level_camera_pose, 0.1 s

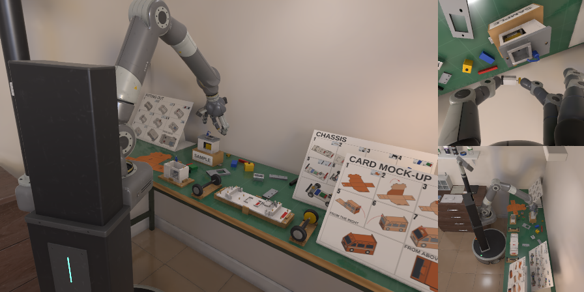R 31 352 1296, 25 90 37, -53 -19 83, 39, tips 0 -32 176, 30 109 169, 0 30 178, -30 109 169. Base. Camera 539, 2 33 95, 100 -7 0
R508588574525590537447481583039t500500500i500500500m500500500r500500500 B500500500

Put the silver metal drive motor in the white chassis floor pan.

R514584560529588537460476588024t500503499i500498501m500494499r500498501
